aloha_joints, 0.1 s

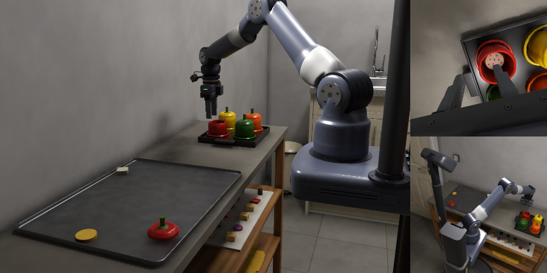R joints 31 57 56 0 67 -33, 565 -303 116, 0 0 -100, 3 -100 0, 48. Torso joints 580. Base. Camera -5 1082 461, 38 -88 -28, -92 -39 -3
[0.541, 0.998, 0.971, 0.002, 1.173, -0.568, 0.44, 0.580, 0.000, 0.000, 0.000]

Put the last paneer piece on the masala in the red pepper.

[0.450, 0.971, 1.016, 0.002, 1.155, -0.520, 0.44, 0.580, 0.000, 0.000, 0.000]
